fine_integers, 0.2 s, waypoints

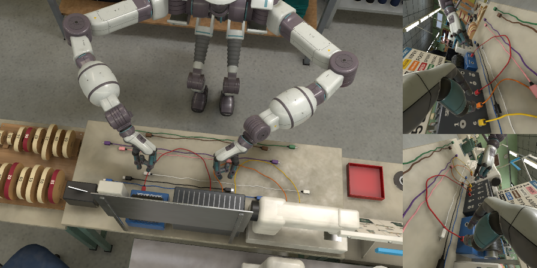R 891 -227 111, 57 -4 -82, 22 97 11, 8, tips 21 38 153, 24 78 155, 9 54 88. L 887 117 127, 59 9 -81, -27 96 -9, 8, tips 21 -38 153, 24 -78 155, 9 -54 87. Base. Camera 1466 73 1757, -42 -4 -91, -13 99 1
89067,-22653,11070,3187,25178,483,752,2128,3799,15297,2391,7803,15478,880,5379,8783,88671,11708,12670,-3753,24784,-36,780,2134,-3774,15311,2350,-7801,15477,894,-5387,8714,0,0,0

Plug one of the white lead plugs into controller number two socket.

88126,-22534,11161,5381,24884,-221,776,2153,3850,15305,2387,7840,15478,880,5379,9083,87812,16193,13061,-5914,24461,700,842,2143,-3749,15316,2303,-7745,15469,894,-5387,9014,5,-4,-1
